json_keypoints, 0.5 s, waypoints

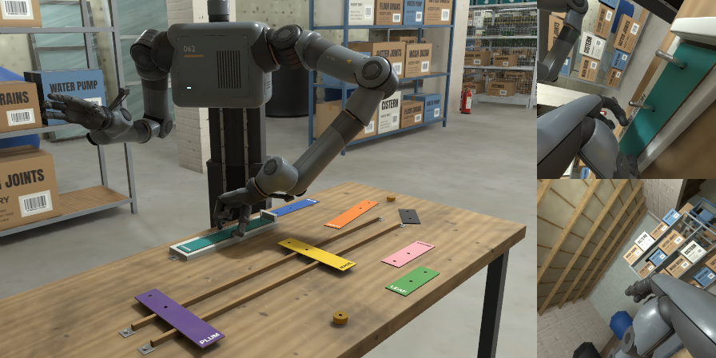R 473 -230 364, 86 51 6, 45 -81 36, 96, tips 17 -13 122, 29 106 123, 6 107 125, -18 107 121. L 366 86 26, 41 -33 -85, 51 86 -9, 28, tips 18 -16 108, 27 -76 110, 6 -45 64, -14 -43 57. Base. Camera 1510 457 525, -94 -20 -28, -21 98 -2
{"right": {"points": [370.0, -290.5, 356.9, 446.8, -182.4, 343.3, 499.6, -276.9, 385.1], "thumb": [16.8, -12.7, 121.9], "index": [29.1, 106.0, 123.5], "middle": [5.6, 107.0, 124.6], "ring": [-18.0, 106.8, 121.1]}, "left": {"points": [316.7, 125.2, 127.8, 377.9, 106.1, 23.6, 353.6, 65.0, 27.9], "thumb": [17.9, -16.4, 108.2], "index": [26.7, -76.5, 109.6], "middle": [5.6, -45.2, 63.5], "ring": [-13.6, -42.9, 56.5]}, "base": [0.0, 0.0, 0.000]}

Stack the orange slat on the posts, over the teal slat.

{"right": {"points": [369.8, -290.5, 357.0, 446.6, -182.4, 343.5, 499.4, -276.9, 385.2]}, "left": {"points": [295.8, 150.8, 192.0, 360.4, 135.6, 88.1, 332.8, 87.1, 93.2], "thumb": [17.6, -10.7, 113.3], "index": [27.7, -82.5, 114.6], "middle": [5.6, -43.9, 73.8], "ring": [-13.3, -40.4, 65.8]}, "base": [-0.2, 0.0, 0.000]}
